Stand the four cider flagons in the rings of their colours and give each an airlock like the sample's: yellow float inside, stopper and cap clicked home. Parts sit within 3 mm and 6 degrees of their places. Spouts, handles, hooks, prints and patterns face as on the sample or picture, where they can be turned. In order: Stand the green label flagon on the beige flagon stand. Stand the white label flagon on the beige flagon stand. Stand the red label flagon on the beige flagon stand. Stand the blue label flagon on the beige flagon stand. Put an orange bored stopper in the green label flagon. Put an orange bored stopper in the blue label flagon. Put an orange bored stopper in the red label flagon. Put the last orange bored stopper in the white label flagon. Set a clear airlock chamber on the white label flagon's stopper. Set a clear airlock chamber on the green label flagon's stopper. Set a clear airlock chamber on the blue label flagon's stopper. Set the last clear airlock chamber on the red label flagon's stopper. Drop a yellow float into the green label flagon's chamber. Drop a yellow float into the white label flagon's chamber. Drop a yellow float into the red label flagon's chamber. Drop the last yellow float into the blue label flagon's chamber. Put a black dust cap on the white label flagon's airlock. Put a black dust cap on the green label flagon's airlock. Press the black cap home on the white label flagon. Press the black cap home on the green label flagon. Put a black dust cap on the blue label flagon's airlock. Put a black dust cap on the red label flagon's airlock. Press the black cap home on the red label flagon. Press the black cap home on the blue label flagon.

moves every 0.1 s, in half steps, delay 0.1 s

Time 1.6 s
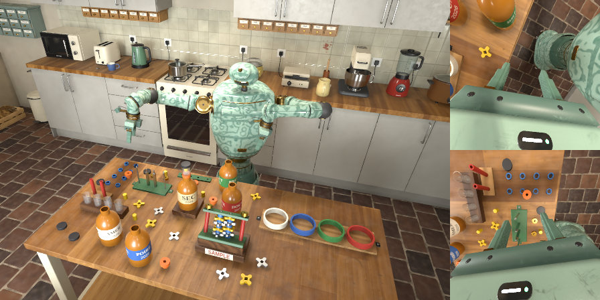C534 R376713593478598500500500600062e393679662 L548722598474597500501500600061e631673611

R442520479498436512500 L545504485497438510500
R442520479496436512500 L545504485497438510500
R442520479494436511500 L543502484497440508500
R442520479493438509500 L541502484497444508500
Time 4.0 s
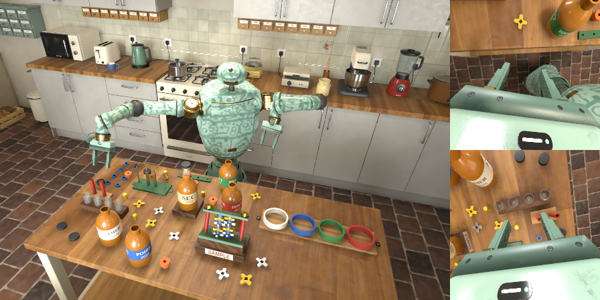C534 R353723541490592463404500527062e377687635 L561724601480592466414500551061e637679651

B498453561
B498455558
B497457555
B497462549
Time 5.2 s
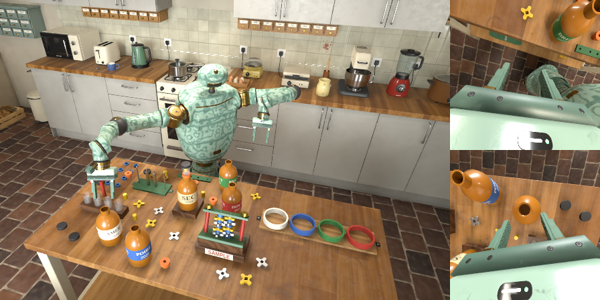C534 R375723489502592461400500495062e368687582 L553724612492592462402500521061e607679686

hold
R503500496500506500500 L483500489
R505498495500512500500 L465500477
R503500492500512500500 L445498459
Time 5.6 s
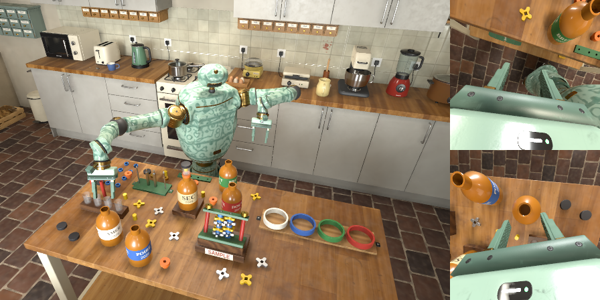C534 R375723489501592461400500498062e368687582 L551724610492592462402500521061e607679684

R503502494500512500500 L429498449
L418498443
L414498440
R500498500 L412500438
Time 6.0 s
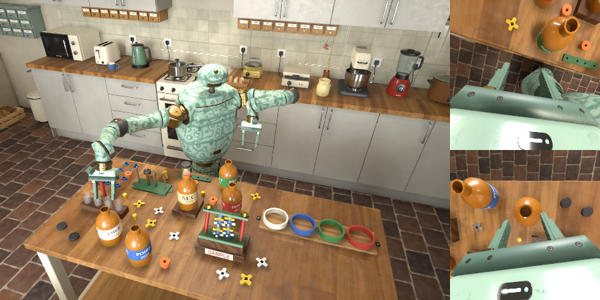C534 R376724488498592461400500505062e369688580 L535723598492592462402500521061e600676664

L412500438
L418498441
L425498446
L443498459
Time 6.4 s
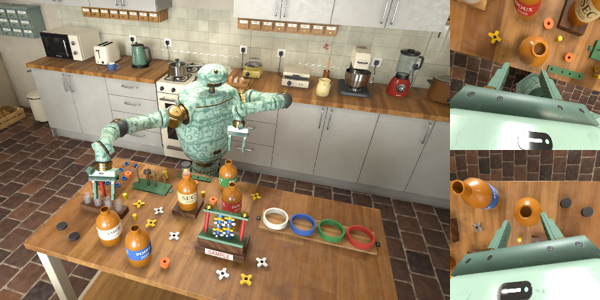C534 R376724488498592461400500505062e369688580 L516724585492592463402500520061e585674643

L462498472
L482498487
hold
L500500500
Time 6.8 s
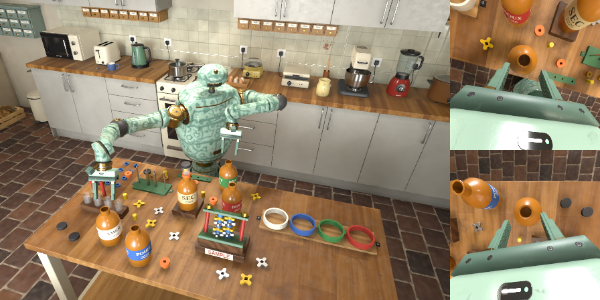C534 R376724488498592461400500504062e369688580 L509723580492592462402500520061e576674636

L500500500
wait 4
R500498502 L500498502
L502498502
hold
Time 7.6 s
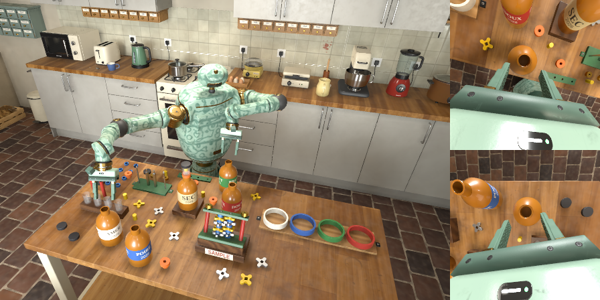C534 R376724488498592461400500504062e369688580 L509723580492592462402500521061e576674636

hold
hold
R499510492 L498508490500498500500
R497520479 L495518477
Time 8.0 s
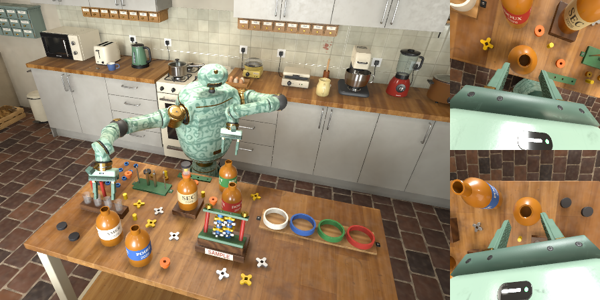C534 R376724488498592461400500504062e369688580 L509723580492592462402500521061e577674636

R496532471498500502500 L494528471
R498538473 L496532471
R498538486 L498534484
R499534496 L499532496
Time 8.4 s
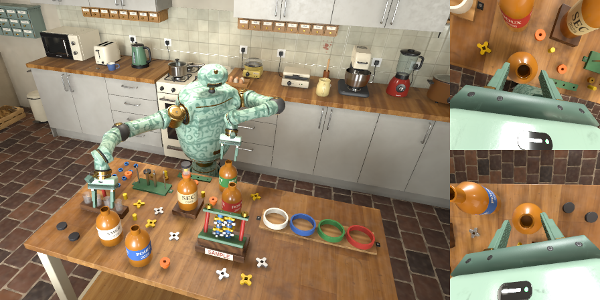C534 R375732482498592461400500504062e372692576 L508730573492592462402500520061e574677633

R500528500 L498528500
R500522502 L500524502
R500512502 L500514502
R500504502
